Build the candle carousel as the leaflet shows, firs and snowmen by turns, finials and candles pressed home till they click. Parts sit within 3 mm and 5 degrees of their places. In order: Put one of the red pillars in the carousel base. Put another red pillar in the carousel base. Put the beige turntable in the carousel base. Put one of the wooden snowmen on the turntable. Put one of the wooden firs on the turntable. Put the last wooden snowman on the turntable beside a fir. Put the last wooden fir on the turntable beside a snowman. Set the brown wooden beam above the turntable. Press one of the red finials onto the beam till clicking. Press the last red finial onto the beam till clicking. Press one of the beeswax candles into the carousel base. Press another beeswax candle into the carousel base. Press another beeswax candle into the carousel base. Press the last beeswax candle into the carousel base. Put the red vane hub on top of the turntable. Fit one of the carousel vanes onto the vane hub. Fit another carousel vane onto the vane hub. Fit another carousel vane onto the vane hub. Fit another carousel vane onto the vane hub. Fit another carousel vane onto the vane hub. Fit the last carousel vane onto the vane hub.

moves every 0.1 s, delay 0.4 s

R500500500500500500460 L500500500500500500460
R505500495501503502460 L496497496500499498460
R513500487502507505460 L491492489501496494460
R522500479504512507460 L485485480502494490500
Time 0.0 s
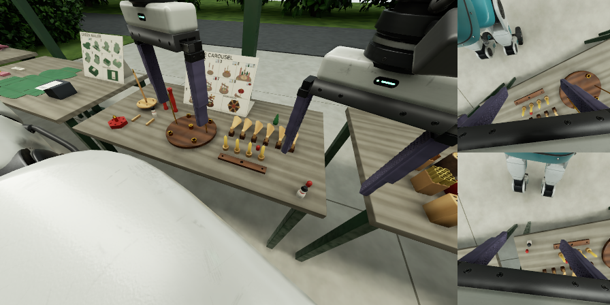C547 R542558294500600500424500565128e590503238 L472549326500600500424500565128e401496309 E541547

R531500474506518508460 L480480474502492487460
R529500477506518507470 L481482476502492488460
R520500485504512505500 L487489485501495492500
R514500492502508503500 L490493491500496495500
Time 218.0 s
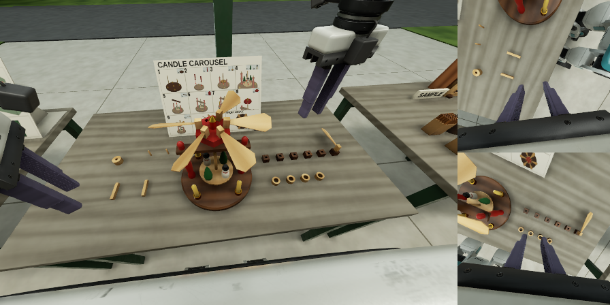C552 R554565333500600498594501535034e610509285 L419578281500600500558500419045e364525233 E494552

R547531514500506499500
R545534513500505499500
R543537513501505500500
R539540512501505500500
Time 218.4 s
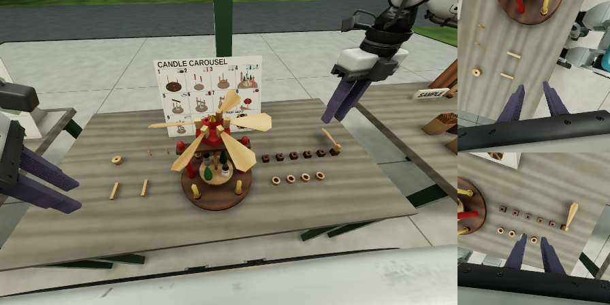C552 R577576340500600498597501525034e619516279 L419578281500600500558500419045e364525233 E494552

R533543510500504499500e500510502
R522539507501503499500
R511530504
R505519502
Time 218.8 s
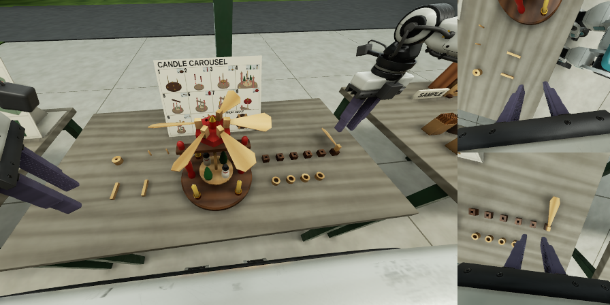C552 R597591346500600497599501517034e622524277 L419578281500600500558500419045e364525233 E494552

R501508501
hold
hold
hold
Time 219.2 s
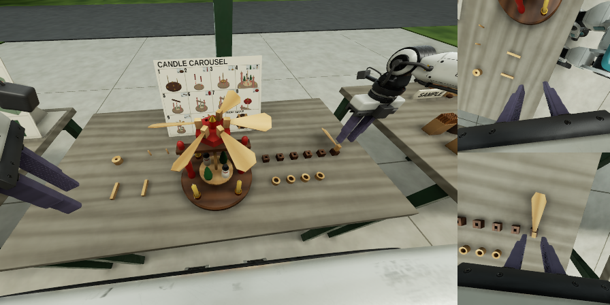C552 R608608349500600497599500512034e622528278 L419578281500600500558500419045e364525233 E494552

R498510500499501500500
R497519499
R498519499
R499514499500500500466
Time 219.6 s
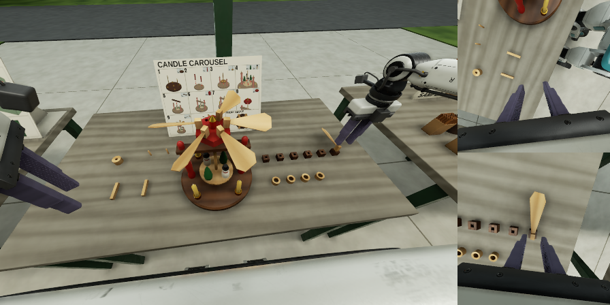C552 R608610349500600498599500512034e622529278 L419578281500600500558500419045e364525233 E494552

R500509500
hold
R500501500
hold
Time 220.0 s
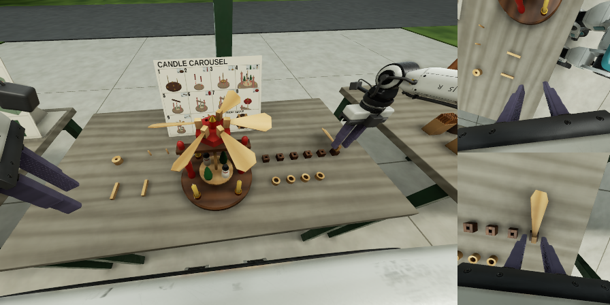C552 R608616349500600497599500512034e622531279 L419578281500600500558500419045e364525233 E494552

hold
hold
hold
R500489500
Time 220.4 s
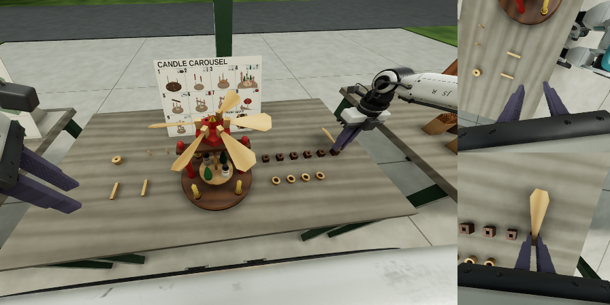C552 R608619349500600497599500512011e621532280 L419578281500600500558500419045e364525233 E494552

R499477500
R496469500500499500500
R492465499
R481460497500498500500
R469456494500496500500
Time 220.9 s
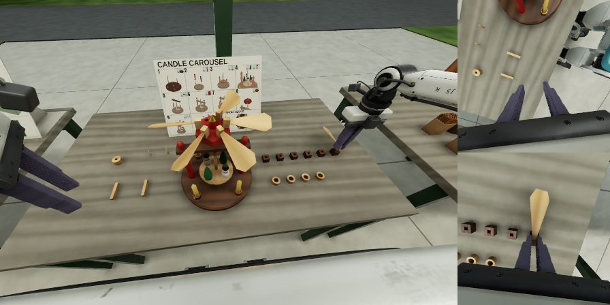C552 R608616349500600497599500512011e622531279 L419578281500600500558500419045e364525233 E494552

R461456493500495500500e495481502
R457459492500495500500
R455463492500495500500
R453465492500495501500
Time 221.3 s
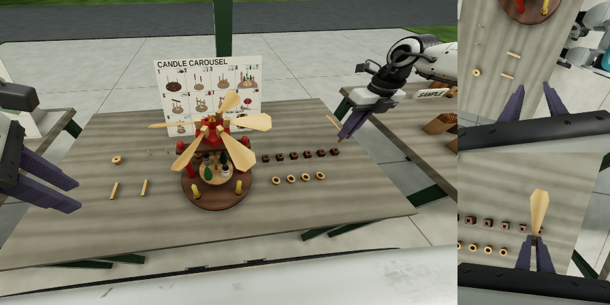C552 R601599348500600498599500514011e622527277 L419578281500600500558500419045e364525233 E494552

R451467491500494501500
R450468491501494501500
R450469491501494501500e479478512
R449471491500494501500
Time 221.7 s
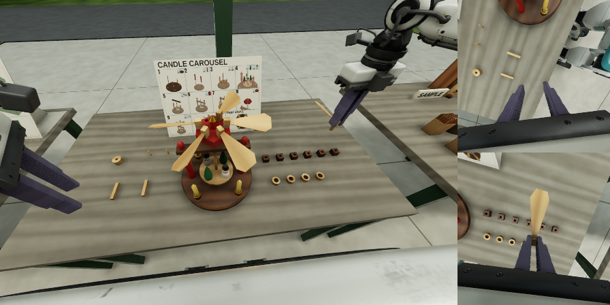C552 R582581344501600499598499522011e619519279 L419578281500600500558500419045e364525233 E494552

R448472491500494501500
R448473491501494501500
R447475491501494501500
R446476490501494501500
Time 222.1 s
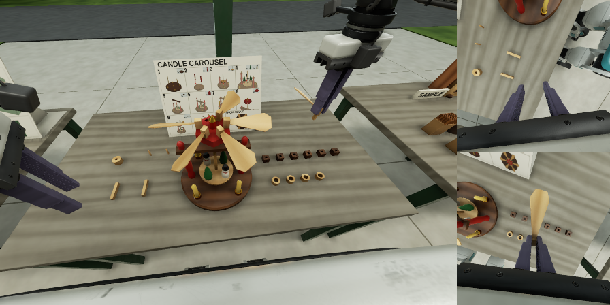C552 R559567340500600500595500531011e611511285 L419578281500600500558500419045e364525233 E494552

R445478490501494501500
R445480490501493501500e459483509
R444483490501493501500e457484507
R443485490501493501500e455488506
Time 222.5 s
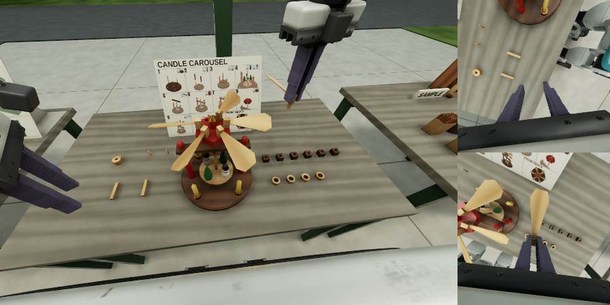C552 R536555336500600501592500540011e598503291 L419578281500600500558500419045e364525233 E494552

R442491490501493501500e453492505
R444499491501494501500
R453511492501495501500
R465521494501496501500
